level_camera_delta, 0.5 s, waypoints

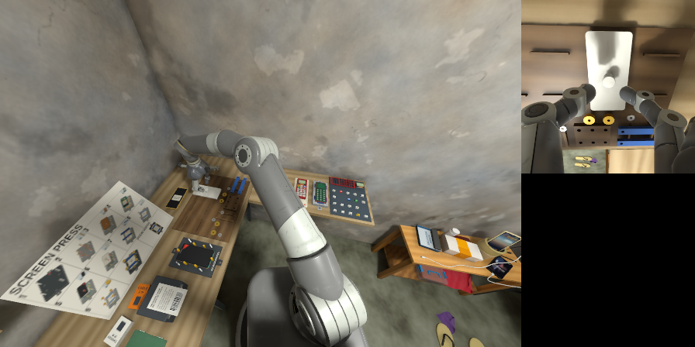R -309 746 592, 1 100 3, 26 -3 97, 32, tips 0 -29 176, 30 125 157, 0 26 178, -30 125 156. Base. Camera 832, 0 74 67, 100 0 0

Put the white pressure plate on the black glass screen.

R500508503501500500501t500500500i500501500m500500500r500499500 B500500500
